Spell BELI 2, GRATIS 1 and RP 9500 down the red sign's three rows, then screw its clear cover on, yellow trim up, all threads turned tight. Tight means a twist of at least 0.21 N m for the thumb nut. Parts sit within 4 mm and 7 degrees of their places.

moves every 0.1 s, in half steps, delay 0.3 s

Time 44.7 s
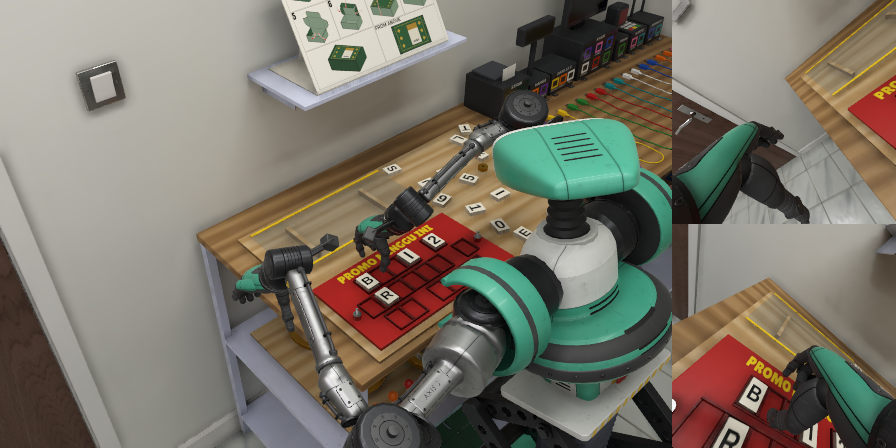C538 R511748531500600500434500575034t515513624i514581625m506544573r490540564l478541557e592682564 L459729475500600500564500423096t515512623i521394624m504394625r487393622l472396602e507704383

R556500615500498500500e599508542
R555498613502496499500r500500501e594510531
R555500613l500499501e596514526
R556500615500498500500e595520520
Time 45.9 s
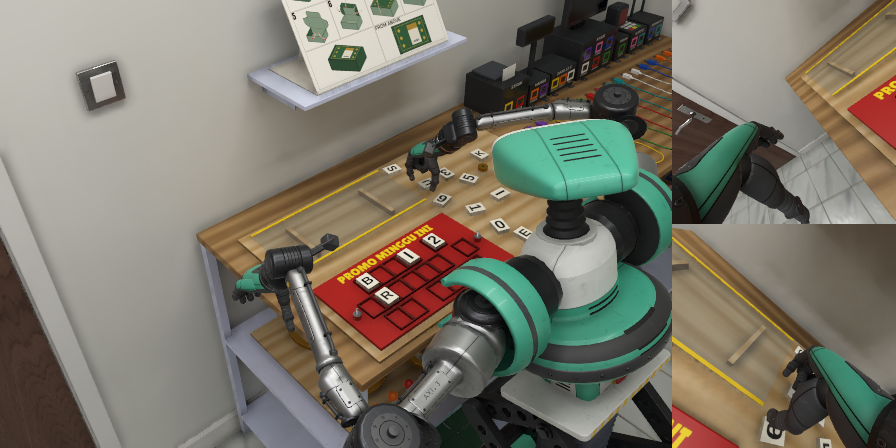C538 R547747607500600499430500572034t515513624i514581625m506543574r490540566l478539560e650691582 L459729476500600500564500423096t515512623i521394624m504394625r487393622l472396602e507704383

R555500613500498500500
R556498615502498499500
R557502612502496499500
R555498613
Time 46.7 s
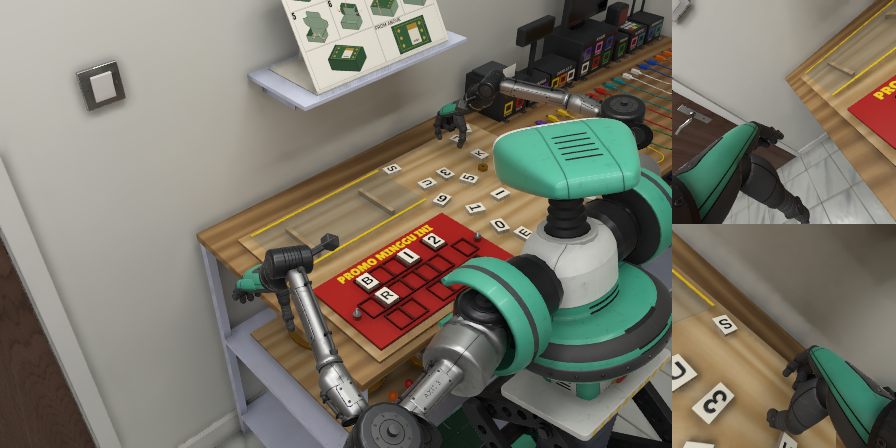C538 R571747656500600499428501569034t515513624i514581625m506543574r490540566l478539560e651698583 L459729476500600500564500423096t515512623i521394624m504394625r487393622l472396602e507704383

R522526547
R513524527
R506516513
R502510504
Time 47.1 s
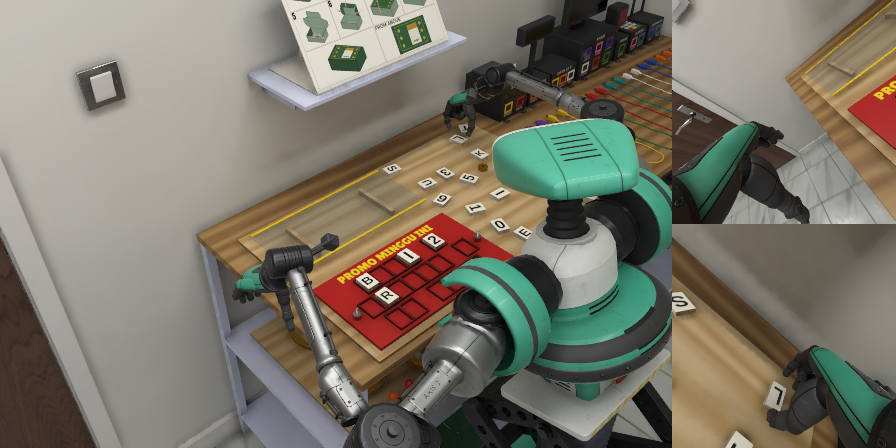C538 R578750670500600499427500569034t515513624i514581625m506543574r490540566l478539560e643700585 L459729476500600500564500423096t515512623i521394624m504394625r487393622l472396602e507704383

hold
hold
hold
hold
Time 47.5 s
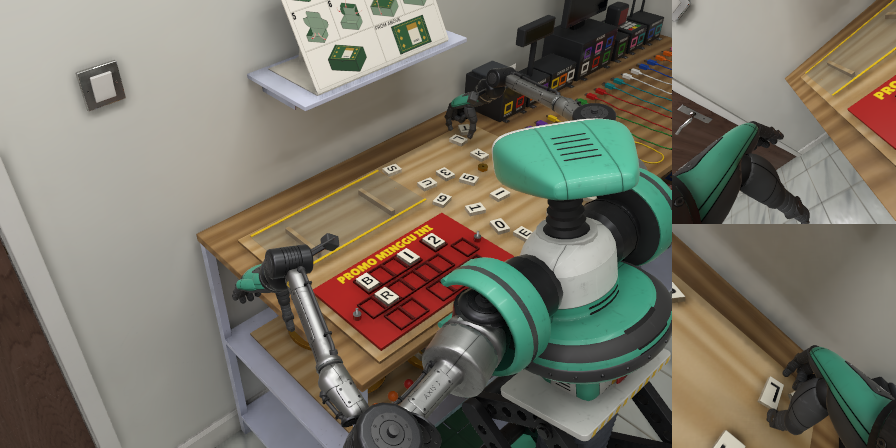C538 R579754673500600500427500569034t515513624i514581625m506543574r490540566l478539560e639703585 L459729476500600500564500423096t515512623i521394624m504394625r487393622l472396602e507704383

R500508500500496500500
R498518501
R497524499
R499524498500498500500t500503500i500497500
R502520499t500505500i500495500
R500512500
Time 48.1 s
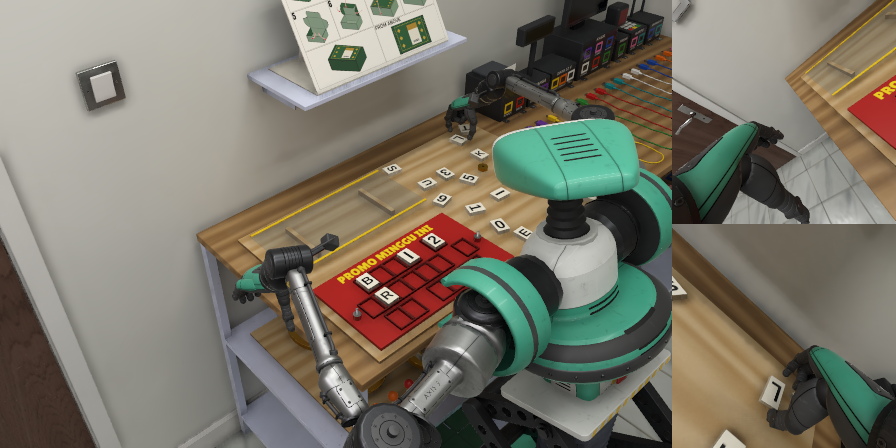C538 R579756673500600500426500567034t515513624i514581625m506543574r490540566l478539560e639704585 L459729475500600500564500423096t515512623i521394624m504394625r487393622l472396602e507704383

Rt500504500i500495500
Rt500504500i500495500
hold
Rt500501500i501498500
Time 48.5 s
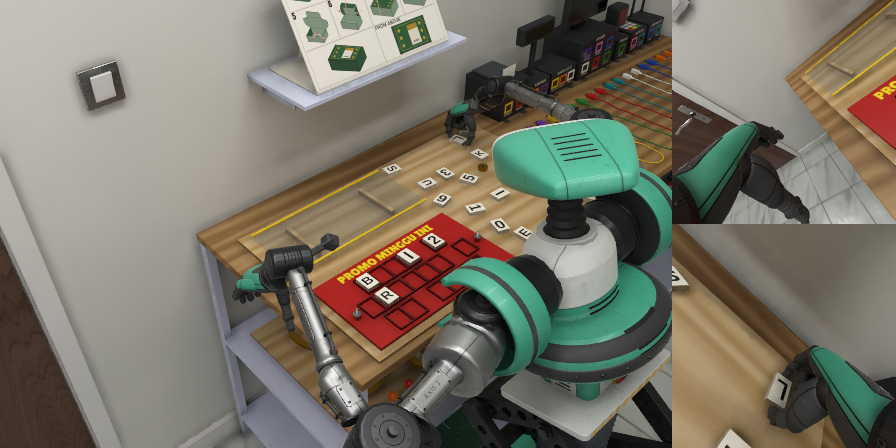C538 R578760673500600500425500567028t515517624i514577625m506543574r490540566l478539560e638706585 L459729476500600500564500423096t515512623i521394624m504394625r487393622l472396602e507704383

R500498500t501507499i502493499m500500499r500500498l501500499
R500492500t501512498i502487498m500500497r500500497l501500497
R499482498t501514497i501486497
R498464492500496500500t501515497i501485497m500500497r500500497
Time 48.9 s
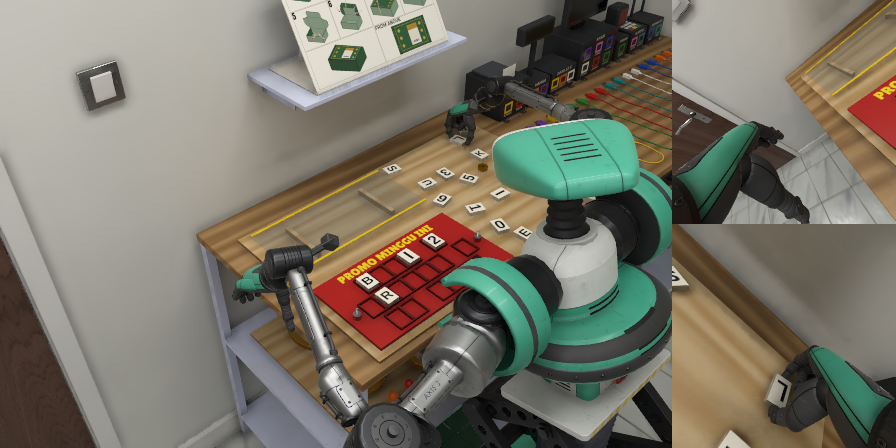C538 R578760673500600500425500567026t515518625i515574626m506543574r490540566l478539560e638706585 L459729476500600500564500423096t515512623i521394624m504394625r487393622l472396602e507704383

R494452483500490500500t501515497m500500497r500500497l501501497
R485448458500474500500m500500497
R473454433500458500500i502485497m500500497r500500497e536480496
R464470409500444500500m500500497r500500497l500500498e540486495
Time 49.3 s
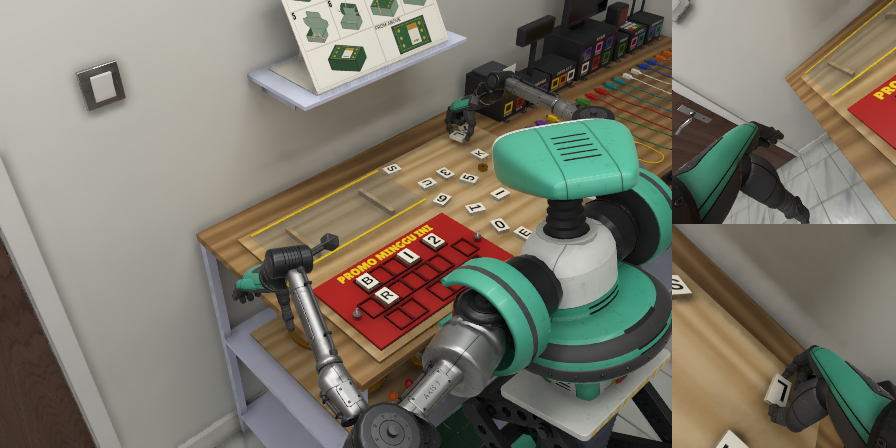C538 R578753671500600500423500564024t515519624i515573625m507543570r490540562l479539556e640703585 L459729476500600500564500423096t515512623i521394624m504394625r487393622l472396602e507704383

R456488392500432500500e531498496
R452496383500426500500m500500497r500501497l500500498e521504497
R451500381499426498500e504508500
R454500382497426499500e494506501
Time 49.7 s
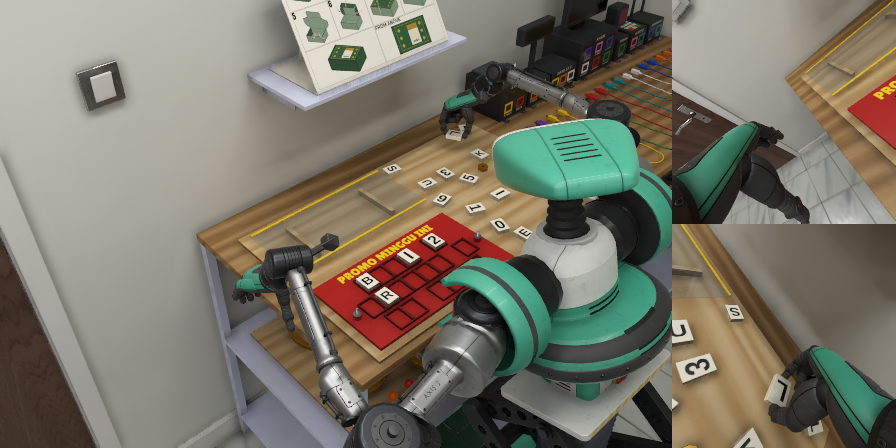C538 R570746653500600501405500530024t515519624i515573625m507544567r490540559l479540553e648701584 L459729475500600500564500423096t515512623i521394624m504394625r487393622l472396602e507704383

R453502381498426501500m500501498r500501499l500501499e486506502
R453502381498426501500e474504506
R451502381498426501500e464502504
R451502381499426498500m500501499r499501499l500501499
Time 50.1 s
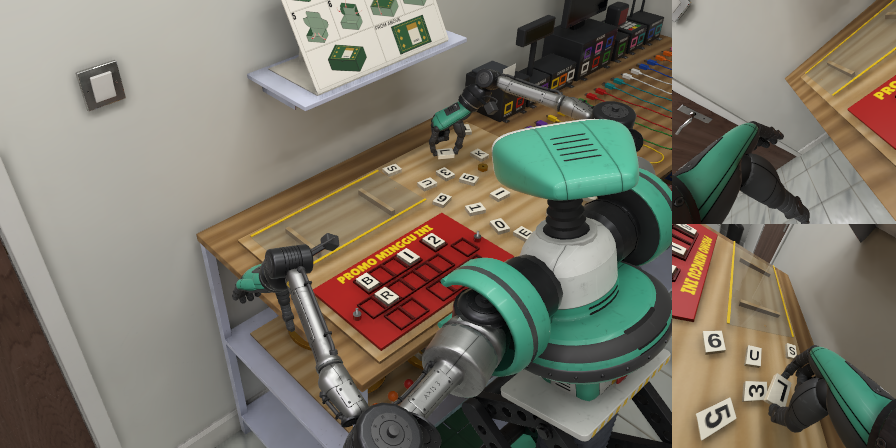C538 R561746628500600501403500477024t515519624i515573625m507544564r490541557l479540552e648702584 L459729476500600500564500423096t515512623i521394624m504394625r487393622l472396602e507704383

R451498381500426500500
R453502381497426499500
R452500383497426499500e428500498
R452502383500426500500e422496494
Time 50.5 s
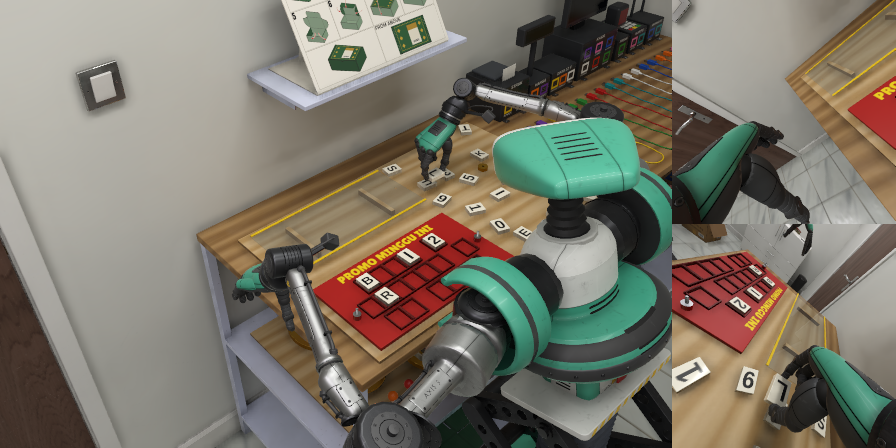C538 R551746603500600501429501430025t515519624i515573625m507545563r490542556l478542551e639702585 L459729475500600500564500423096t515512623i521394624m504394625r487393622l472396602e507704383

R452500383500428500500e415498489
R452498383500428500500e407498481
R454500382500428500500e406498473
R454500382500428500500e399498463
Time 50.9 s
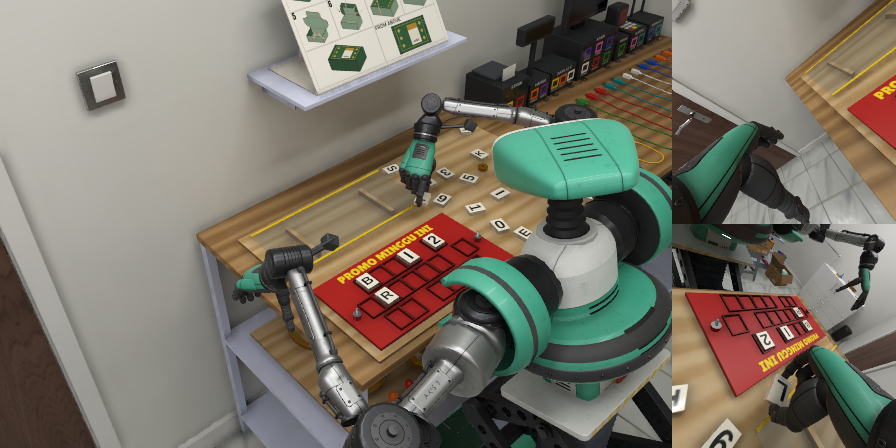C538 R540747578500600501476501403025t515519624i515573625m507545562r490542556l478542551e623702584 L459729476500600500564500423096t515512623i521394624m504394625r487393622l472396602e507704383

R456500386499428498500e396498452
R458502396499436498500e407500447
R464506409498446501500e418502448
R473512429498456501500e439504454
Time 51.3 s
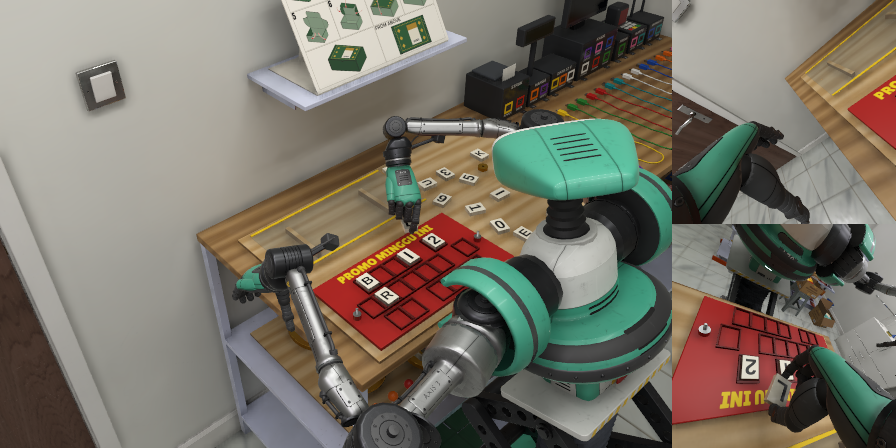C538 R531747553500600500530500405025t515519624i515573625m507545562r490542556l478542551e602702576 L459729476500600500564500423096t515512623i521394624m504394625r487393622l472396602e507704383

R481518449500468500500
R488518470500480500500
R495516485500490500500
R497508495
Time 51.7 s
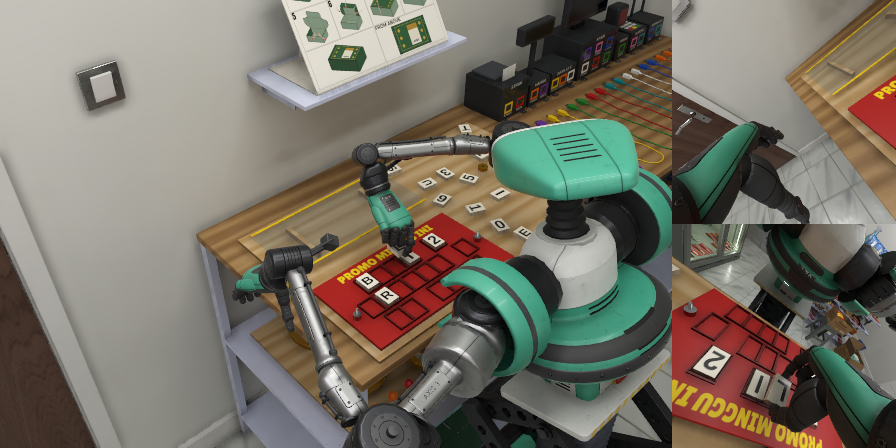C538 R524749537500600500560500420025t515519624i515573625m507545562r490542556l478542551e588702566 L459729475500600500564500423096t515512623i521394624m504394625r487393622l472396602e507704383

R499504498501500502500
Rt502515498r500501500
hold
hold
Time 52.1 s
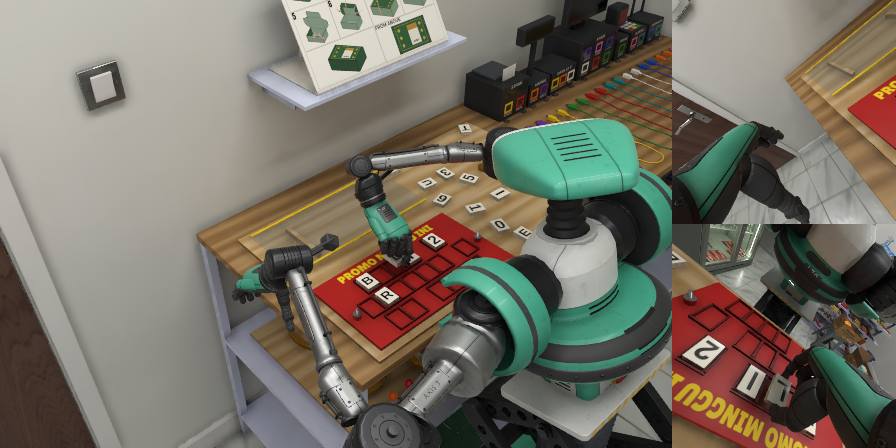C538 R523751535500600500564500423025t515519624i515573625m507545562r490542556l478542551e586704564 L459729476500600500564500423096t515512623i521394624m504394625r487393622l472396602e507704383

R501506502
R501512502500498500500
R500518500t501513497i501487497
R500520500t501510498i501490498
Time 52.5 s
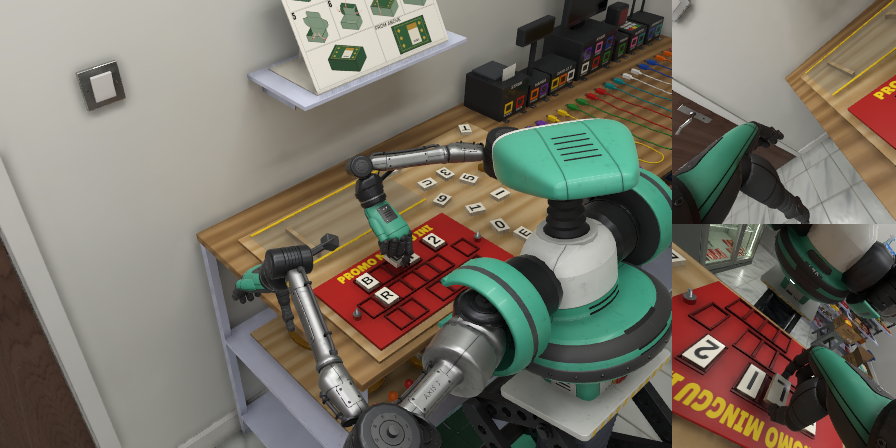C538 R523752535500600500564500423025t516519625i515573625m507545562r490543556l478542551e586704565 L459729475500600500564500423096t515512623i521394624m504394625r487393622l472396602e507704383

R500516500t500503500i500497500
R500508500t500499500i500501500
R500502500t500499500i500501500
hold
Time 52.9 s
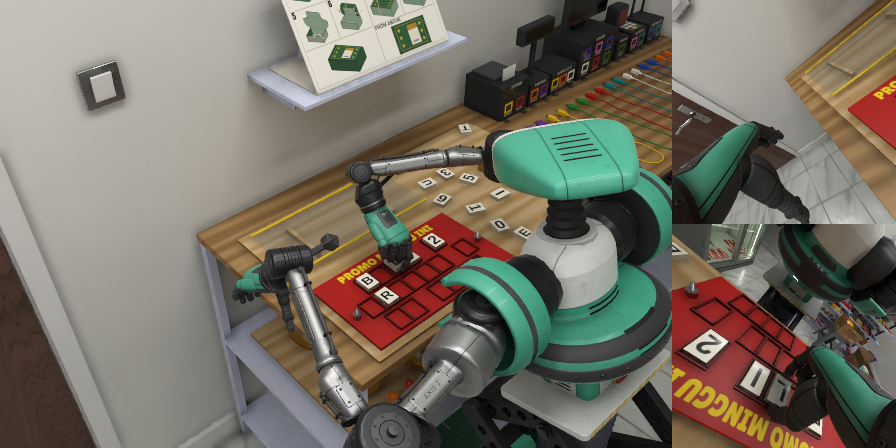C538 R523756535500600500565500424026t516519624i515573625m507545562r490543556l478542551e586706564 L459729475500600500564500423096t515512623i521394624m504394625r487393622l472396602e507704383

R500498500i500501500
R500496500t500496500i500505500
R500496500t500495500i501507500m500499505r500499502l500498504
Rt499496500i500505500m500498507r500498506l500499503
Rt499499500i500502500m500499508r500499504l501498506
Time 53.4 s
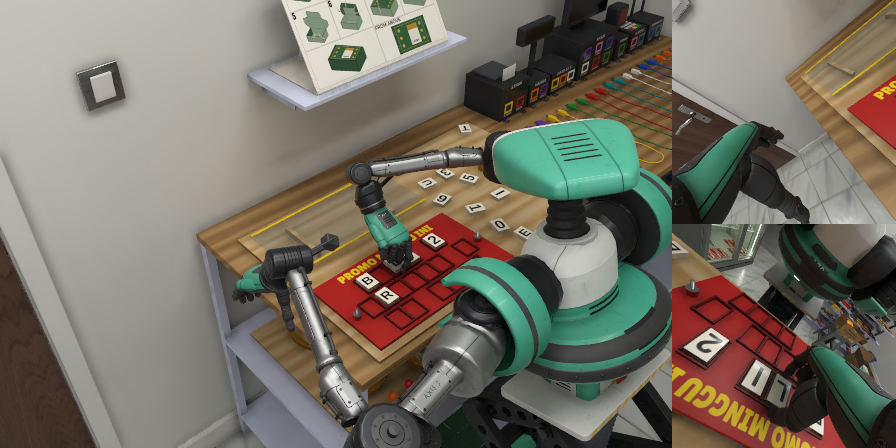C538 R523756535500600500564500424028t516517625i515575625m507545562r490543556l478542551e586706564 L459729475500600500564500423096t515512623i521394624m504394625r487393622l472396602e507704383

Ri500499500m500499507r500499503
Rt500501500i500499500r500500502l500500503
Rm500500503l500500502
R500498500r500500502
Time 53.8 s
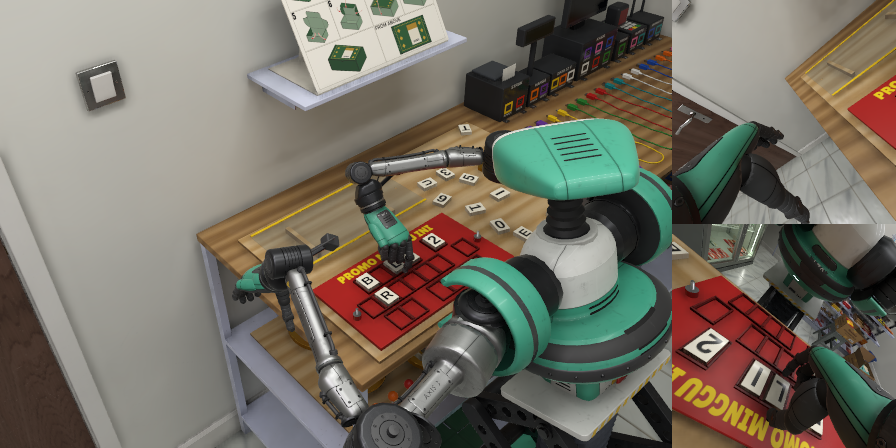C538 R523755535500600500565500424034t515513625i515580625m507544569r490541561l478540554e586706564 L459729475500600500564500423096t515512623i521394624m504394625r487393622l472396602e507704383

R502490499r500500502l501500502
R503482501r500500502
R508472512500504500500r500500502l501500501
R515464524500510500500t500503500i500497500r500499502e523480520
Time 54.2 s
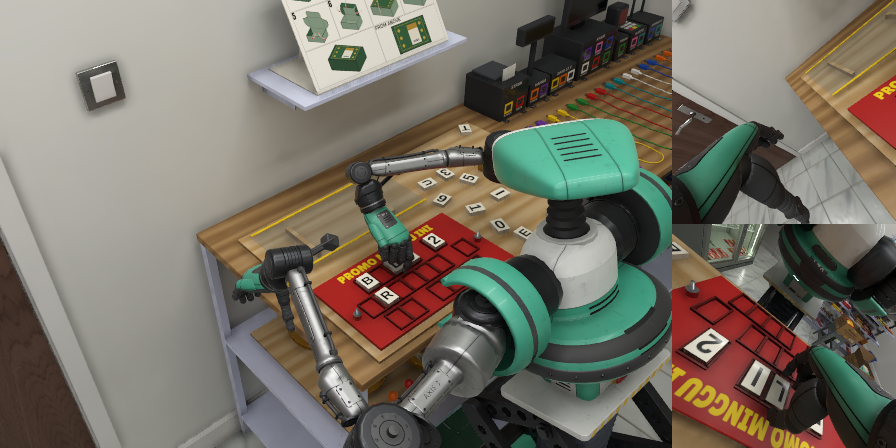C538 R523755535500600500564500424033t515514625i515580625m507543574r490541563l478539558e586706564 L459729476500600500564500423096t515512623i521394624m504394625r487393622l472396602e507704383

R530468546500520500500t500502500i500498500e544480537
R544476566500528500500t500507499i500493499m500500499r500500499l500500499e560488549
R555486585499534498500t500503500i500497500m500500501r500500501l500499500e580498553
R562496595497538499500t500505500i500495500m499500500r500500499e591502553
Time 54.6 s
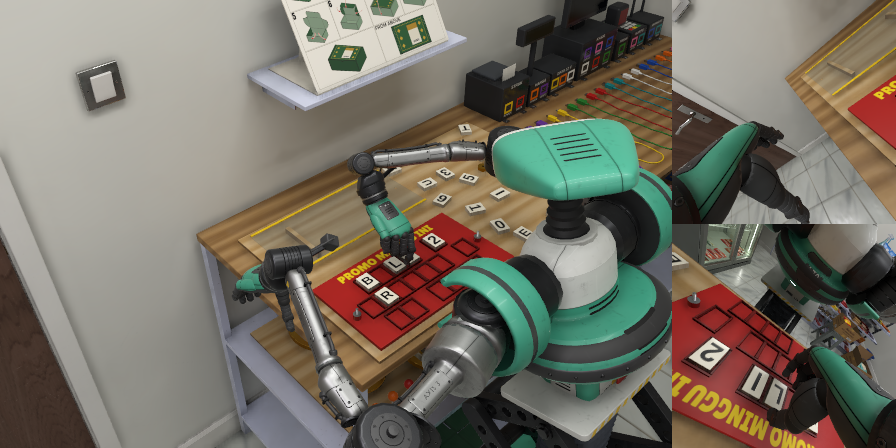C538 R525749539499600500561500420031t515515625i515578625m507544574r490540566l479539559e591702569 L459729475500600500564500423096t515512623i521394624m504394625r487393622l472396602e507704383

R564500600500542500500t500500501i500501500m500500501r500500501l500500501e594502546
R564500600500542500500i500501500e590504537
R564498598500540500500t500499500e588502527
R564500598500540500500e580502520
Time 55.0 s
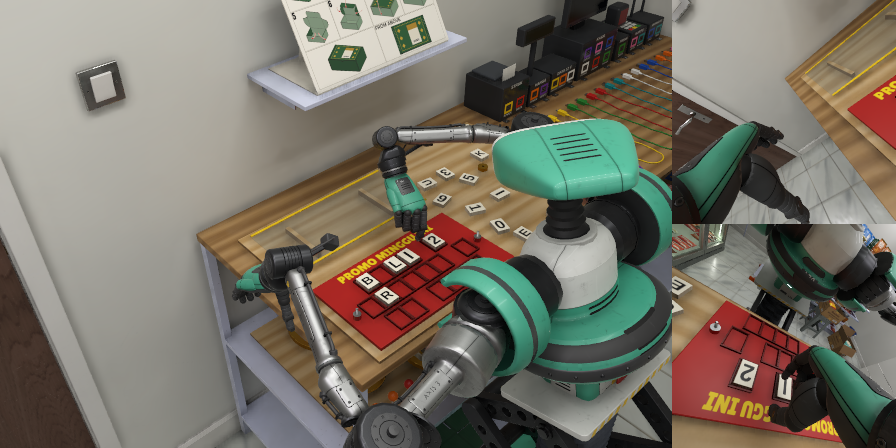C538 R537747558500600500538500407024t515520624i515573625m506543574r490540566l479539559e610702580 L459729476500600500564500423096t515512623i521394624m504394625r487393622l472396602e507704383

R564498600500540500500e573502514
R564498600499542498500e566502509
R564500598499542498500e562502504
R564500598500540500500e556502502
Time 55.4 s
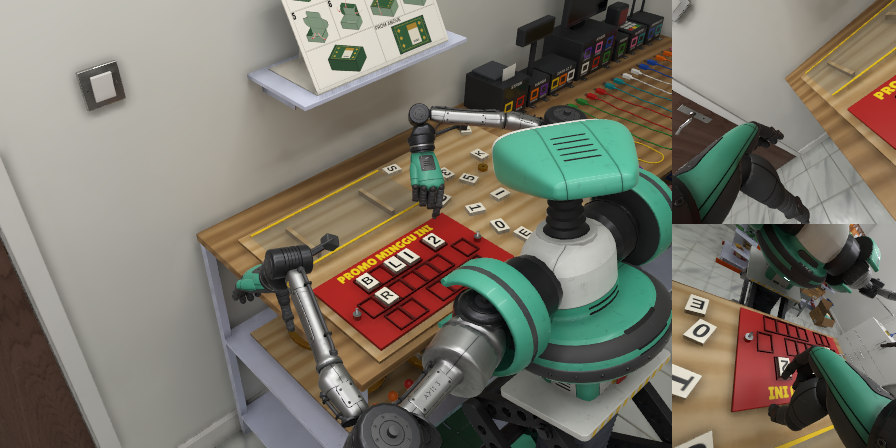C538 R551747579499600500508500400025t515519625i515575625m507544574r490540566l478539560e628702584 L459729475500600500564500423096t515512623i521394624m504394625r487393622l472396602e507704383

R564500598502540499500e548502500
R563500597502540499500e540502497
R557504588502536499500e529500495
R550514574500530500500e517504499
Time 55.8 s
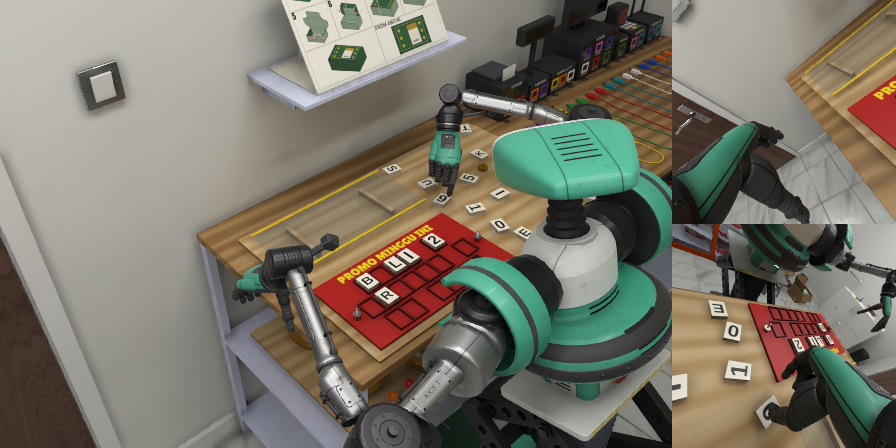C538 R565747600500600499477499403025t515519625i515575625m507544574r490540566l478539560e640703585 L459729475500600500564500423096t515512623i521394624m504394625r487393622l472396602e507705383

R537522556500524500500
R526526541502516499500
R514524525502510499500
R507516510
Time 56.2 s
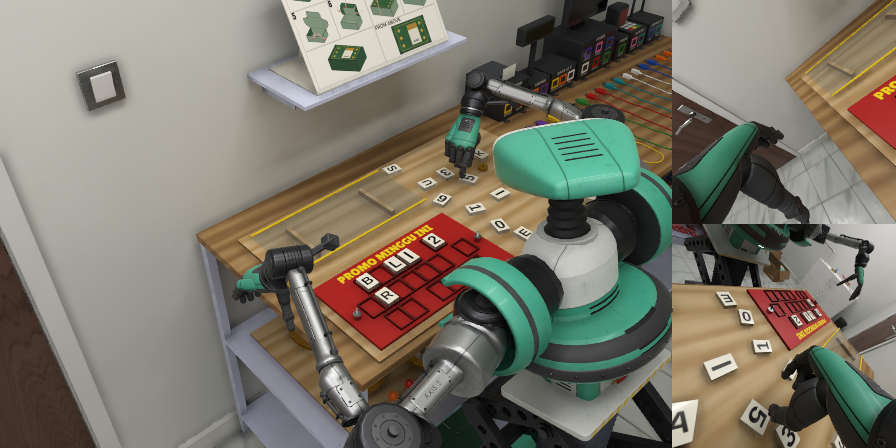C538 R577749618500600499453499412025t515519625i515575625m507544574r490540566l478539560e644704585 L459729475500600500564500423096t515512623i521394624m504394625r487393622l472396602e507704383

R503508501
R500504500
hold
hold
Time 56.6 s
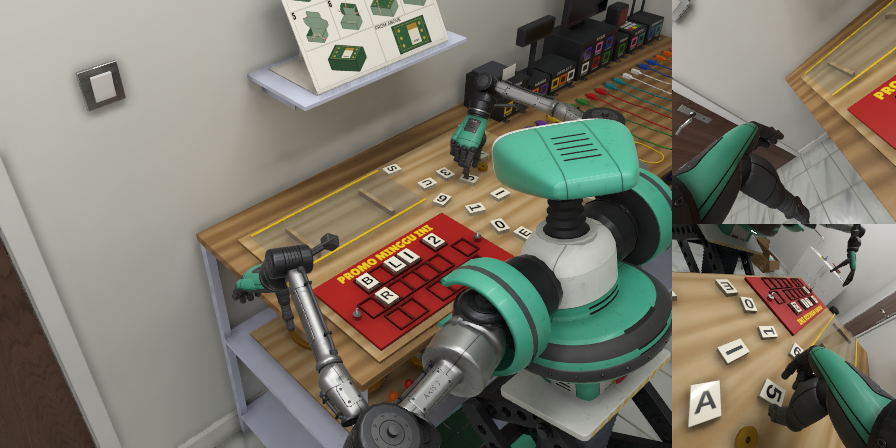C538 R579753623500600500447500415025t515519625i515575625m507544574r490540566l478539560e644706585 L459729476500600500564500423096t515512623i521394624m504394625r487393622l472396602e507704383

hold
R497506499
R495516498500498500500
R497524499
R498524501t500504500i500498500
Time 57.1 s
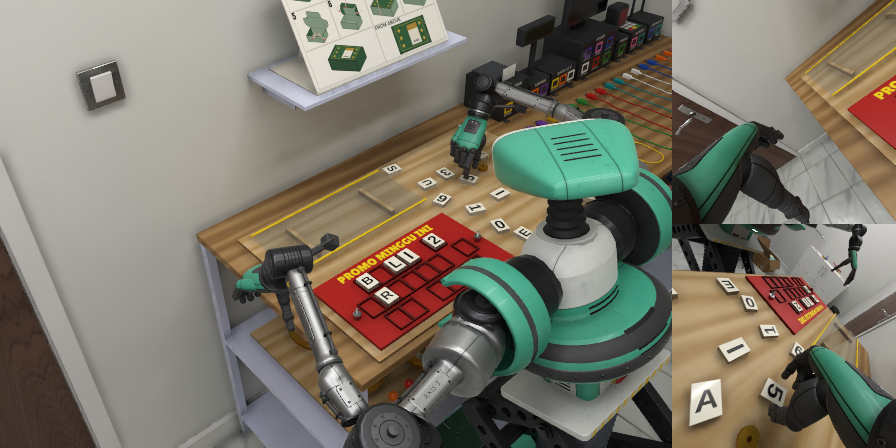C538 R579754623500600500447500415025t515519625i515575625m507544574r490540566l478539560e644706585 L459729476500600500564500423096t515512623i521394624m504394625r487393622l472396602e507704383

R500518500t500506500i500493500
R499510498i500496500
Rt500505500i500496500
R500500500t500504500i500496500
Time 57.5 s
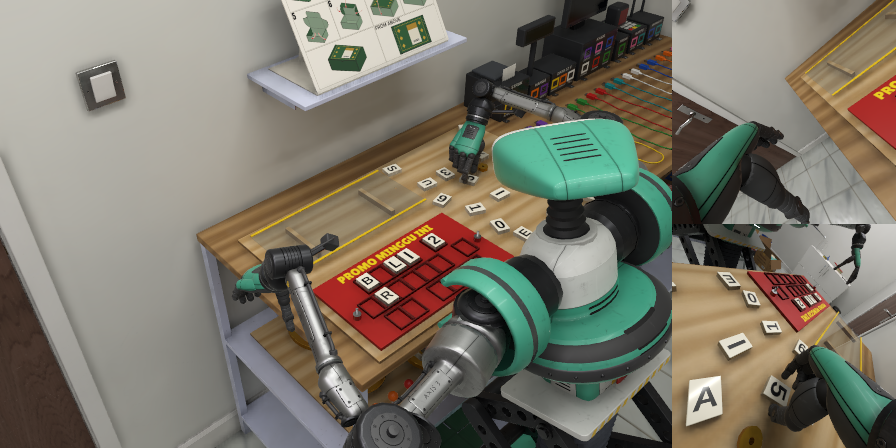C538 R578759623500600500448500414023t515521625i515574625m507544574r490540566l478539560e643708585 L459729476500600500564500423096t515512623i521394624m504394625r487393622l472396602e507704383

hold
Rt500503499i500498500
Rt500508498i501493498m500500498r500500498l501500498
R500492500t501514496i502488497m500500497r500500497l501500497
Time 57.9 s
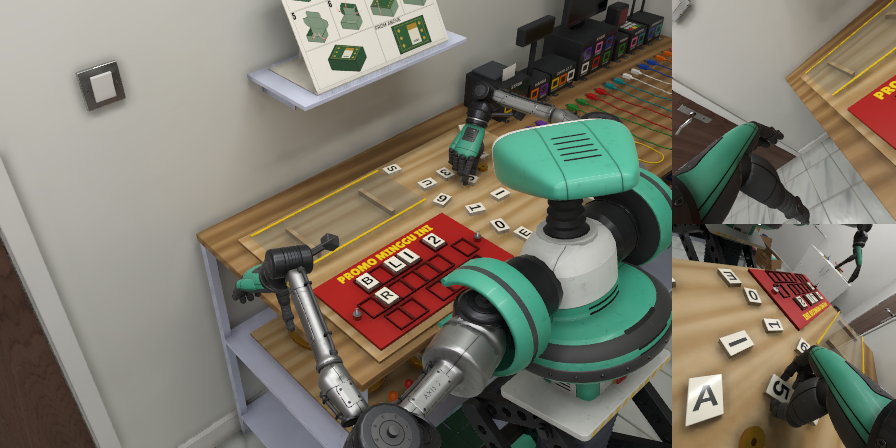C538 R578760623500600500448500414016t515525625i515570625m507544574r490540566l478539560e643708585 L459729475500600500564500423096t515512623i521394624m504394625r487393622l472396602e507704383

R499482498t501514496i502487496m500500497
R498466492t501514496i502486496m500500497r500500497l501500497
R497454484m500500497r500500497
R492450460500504500500i501486497m500500497l501500498e531478496
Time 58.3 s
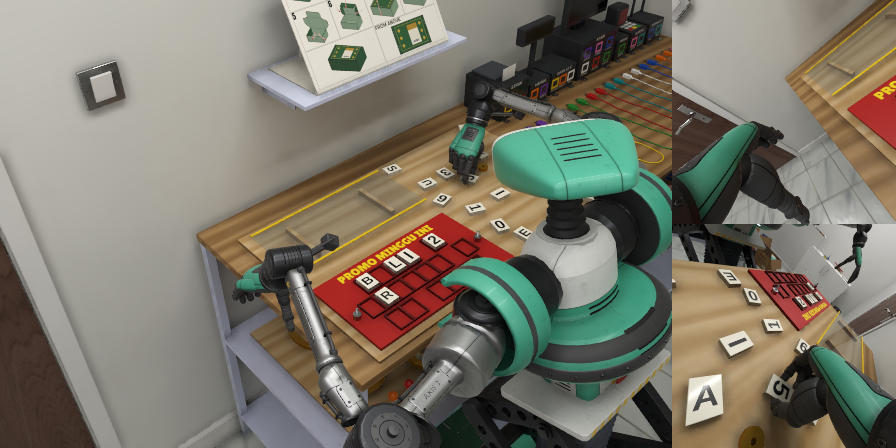C538 R578758622500600500448500414014t515527624i516569625m507544572r490540564l479539557e643708585 L459729476500600500564500423096t515512623i521394624m504394625r487393622l472396602e507704383

R487454433500508500500m500500497r500500497l500500498e549480492
R481470407500510500500e558490488
R475486390498510501500m500500497r500501497l500500498e554498488
R472496383498510501500e545500488
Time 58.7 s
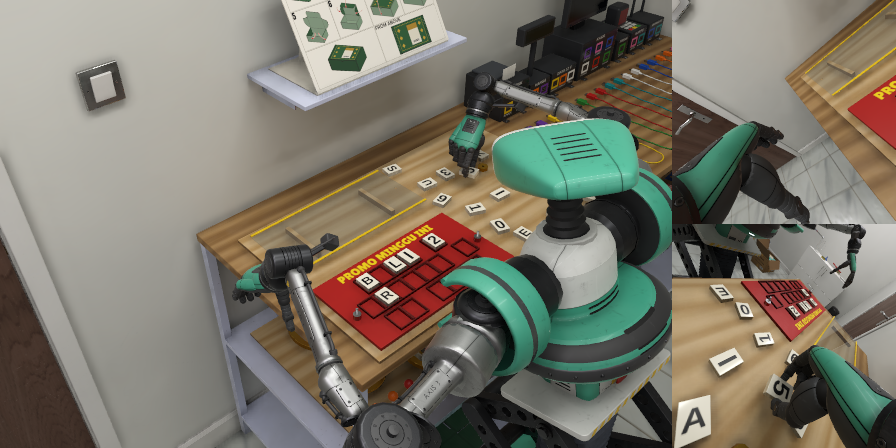C538 R576748614500600501446501416014t515527624i515569625m507544568r490540561l479539555e650704584 L459729476500600500564500423096t515512623i521394624m504394625r487393622l472396602e507704383

R472500383498512501500m500500497r500501498l500501498e537502489
R472498383498512501500e529498491
R473502380497512499500
R473500380498510501500m500501498r500501499l500501499
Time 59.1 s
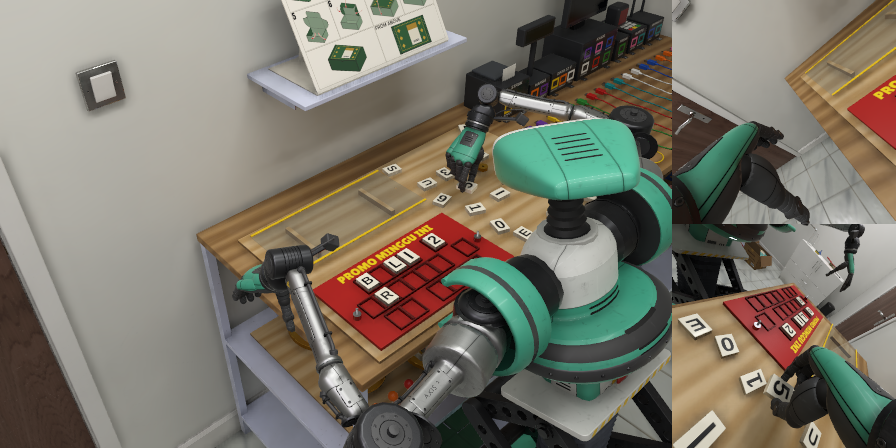C538 R571746590500600501439501420014t515527624i515569625m507544565r490541558l479540553e660703581 L459729476500600500564500423096t515512623i521394624m504394625r487393622l472396602e507704383

R474500382498510501500
R474500382498512501500
R472500383498512501500r499501499l500501499e483486506
R471498381498512501500
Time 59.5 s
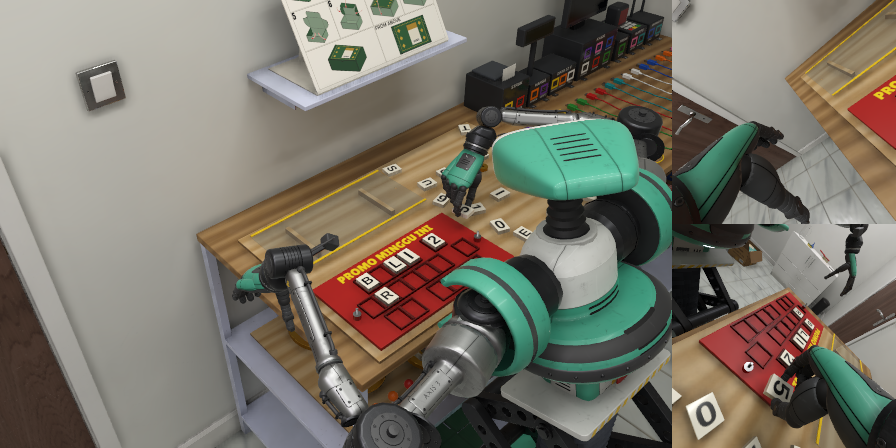C538 R565747565501600501433501425015t515527624i515569625m507545563r490542557l478541551e662703581 L459729476500600500564500423096t515512623i521394624m504394625r487393622l472396602e507704383

R472500383498512501500
R475504395498510501500
R479508408500508500500
R484512428500506500500
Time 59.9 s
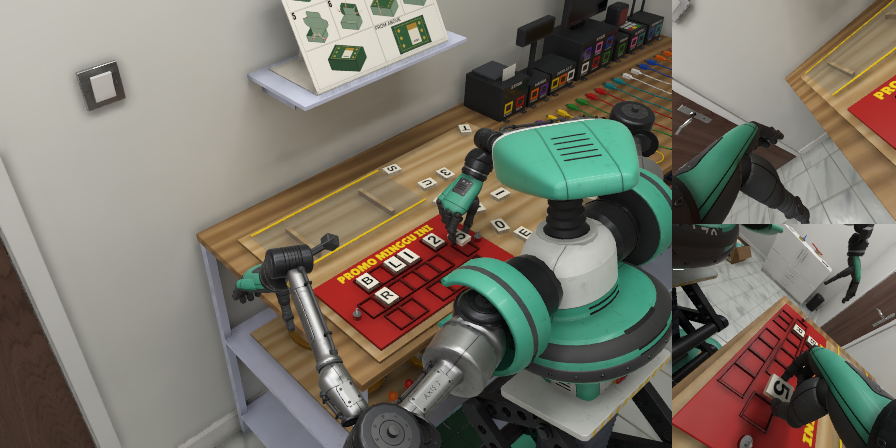C538 R559746540501600500427501432015t515527624i515569625m507545562r490542556l478542551e655700582 L459729475500600500564500423096t515512623i521394624m504394625r487393622l472396602e507704383

R488516446499504503500e464488504
R492518468499504503500
R496516486
R500510496
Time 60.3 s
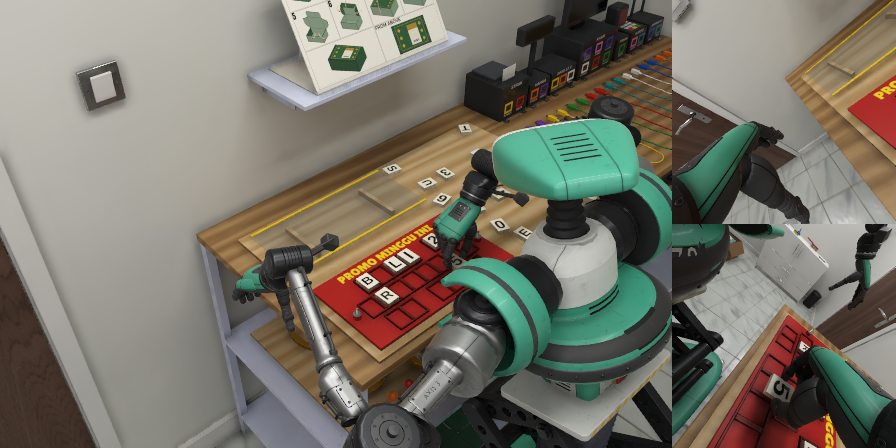C538 R556749523500600500424500435015t515527624i515569625m507545562r490542556l478542551e645697584 L459729475500600500564500423096t515512623i521394624m504394625r487393622l472396602e507704383

hold
hold
hold
hold
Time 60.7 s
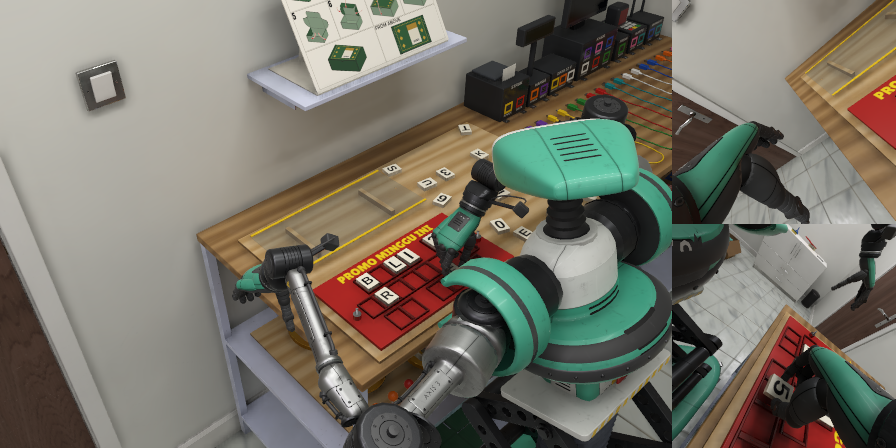C538 R555751521500600500423500436015t515527624i515569625m507545562r490542556l478542551e643697584 L459729476500600500564500423096t515512623i521394624m504394625r487393622l472396602e507704383

R501506502498496501500
R504514503496494502500
R504518503
R503518501500498500500t500510498i502489497
R500514500500498500500t500503499i501496499
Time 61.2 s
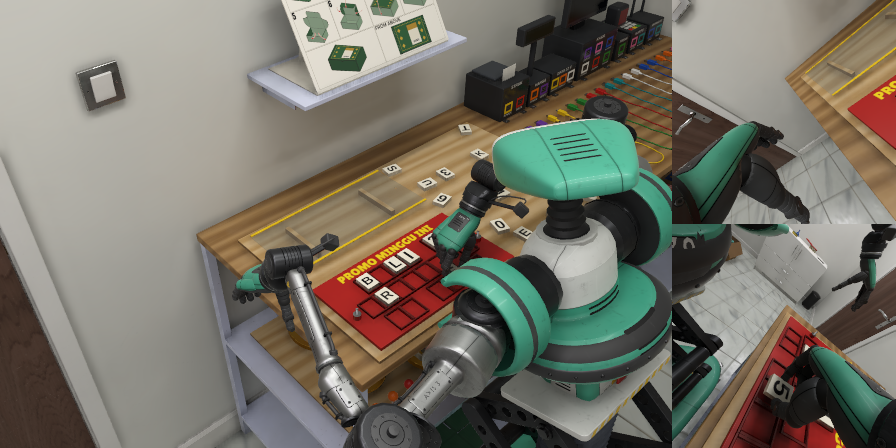C538 R555753522499600499425498434015t515527624i515569625m507545562r490542556l478542551e644699584 L459729475500600500564500423096t515512623i521394624m504394625r487393622l472396602e507704383

R500510500t500499500i500501500
Rt500499500
hold
R500500500t501500500i499502501
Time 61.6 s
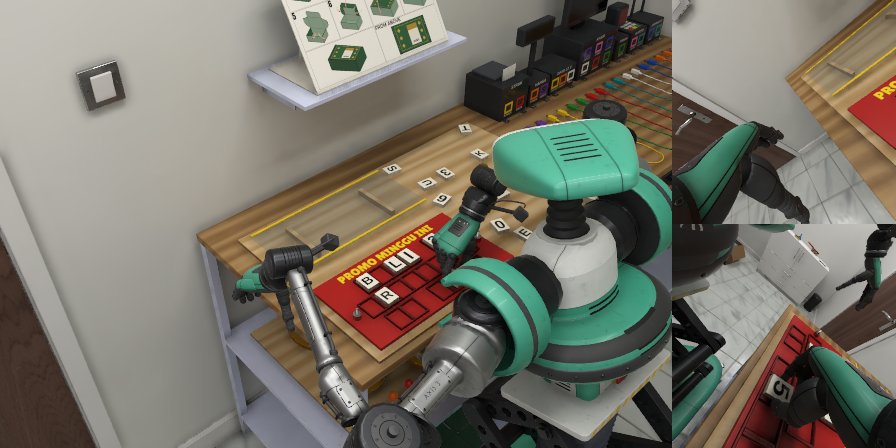C538 R556756522499600498425498433017t515525624i515569625m507545562r490542556l478542551e644701584 L459729475500600500564500423096t515512623i521394624m504394625r487393622l472396602e507704383

R500496500t501497500i500505501
Ri500506500
Rt500497500
Ri500501500m500499505r500498503l500499501
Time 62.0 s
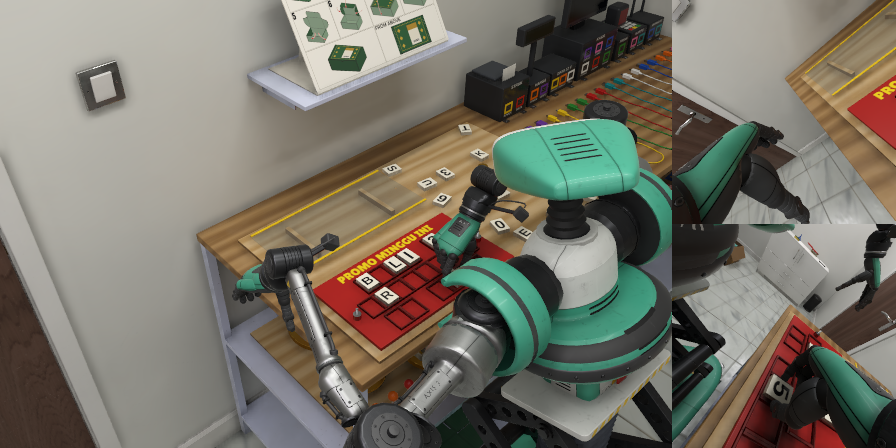C538 R556755522499600498425498433019t515524624i514571626m507545562r490542556l478542551e644701584 L459729476500600500564500423096t515512623i521394624m504394625r487393622l472396602e507704383

Rt499498500i500499500m500498507r500498506l501498505
Rm500499509r500499505l500498504
Rr500500503l501499506
R500498500m499501505r500500502
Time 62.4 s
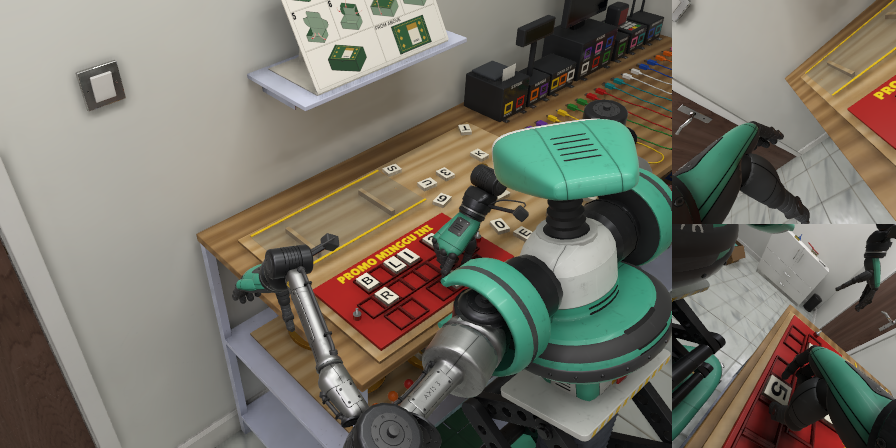C538 R556755522499600498425498433023t515521624i515575626m507543566r490541558l478541552e644701584 L459729475500600500564500423096t515512623i521394624m504394625r487393622l472396602e507704383

R500490500r500500502l501499504
R501482502r500500502l500500502
R506472513m500500501r500500502
R514466529500502500500t500497500i500503500r500500502l500500501
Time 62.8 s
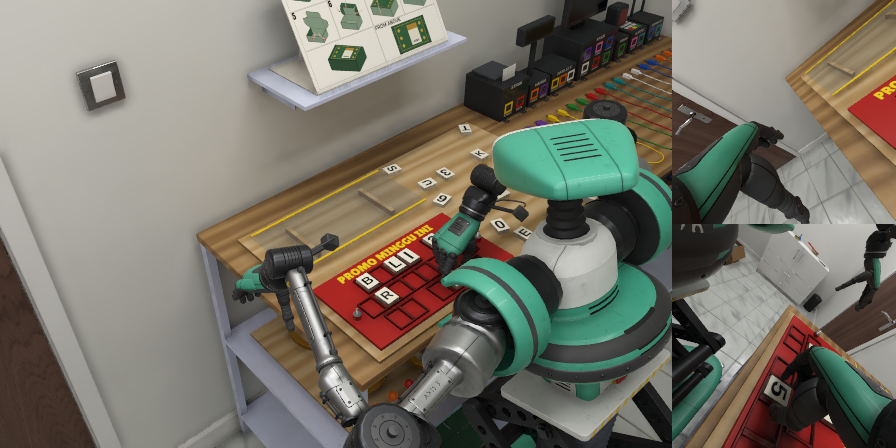C538 R556755522499600498425498433024t515520624i515574625m506543573r490541562l478540557e644700584 L459729476500600500564500423096t515512623i521394624m504394625r487393622l472396602e507704383

R525470553t500493500i500507500r500500502
R533480575500504500500
R541490593500504500500e580508478
R545496605499504498500
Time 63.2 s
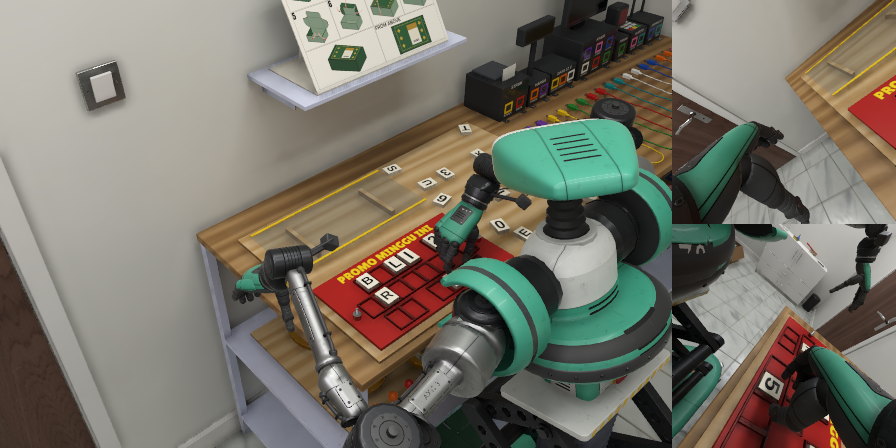C538 R558748528499600498425498434028t515518624i515577625m506543574r490541565l478539559e651700583 L459729475500600500564500423096t515512623i521394624m504394625r487393622l472396602e507704383

R547498610501506497500
R547500610502506499500
R549500610502506499500
R547500610
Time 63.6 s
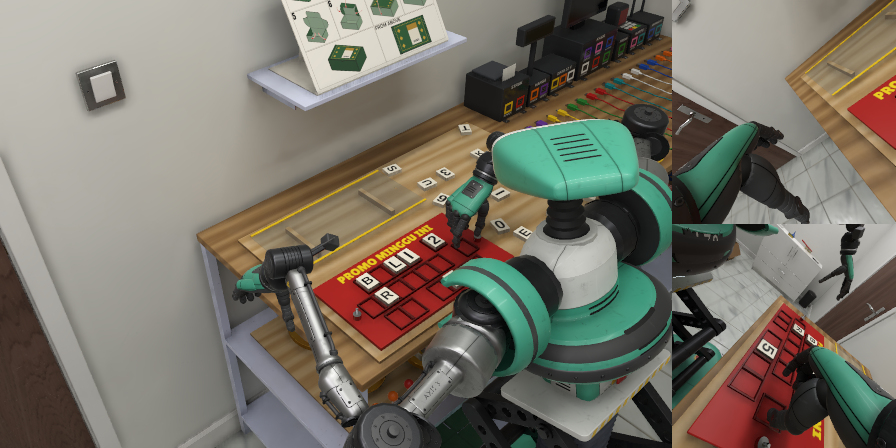C538 R567747550499600498422498437034t515513624i515581625m506543574r490541566l478539560e668703578 L459729476500600500564500423096t515512623i521394624m504394625r487393622l472396602e507704383

R547500610501504497500
R547500610501506497500
R547500610502506499500
R546500609502506499500e504494498
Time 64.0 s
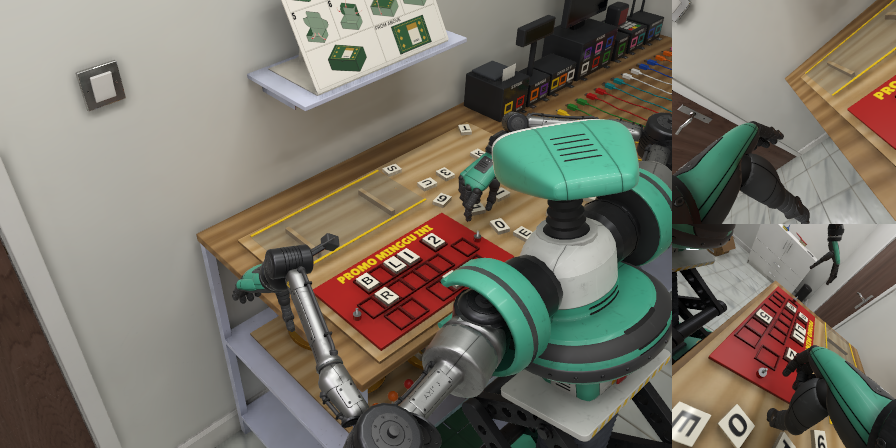C538 R578747574499600499420498440034t515513624i515581625m506543574r490541566l478539560e677705573 L459729475500600500564500423096t515512623i521394624m504394625r487393622l472396602e507704383

R547500610502506499500
R547498610502506499500
R546500609501506497500
R544500609502506499500
